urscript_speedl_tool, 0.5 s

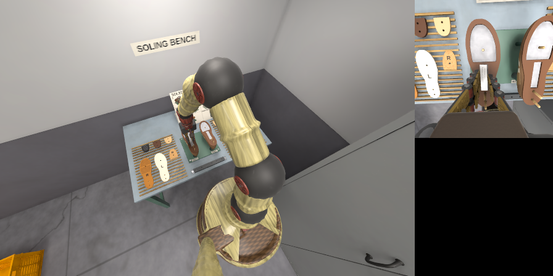R -112 800 485, 0 100 0, 91 0 41, 18. Base. Camera 956, 0 85 53, 100 0 0

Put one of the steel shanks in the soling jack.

speedl(in_tool([-0.003, 0.002, 0.010, 0.00, 0.00, 0.00]), a=5)
rq_move(227)
set_base([0.000, 0.000, 0.000])
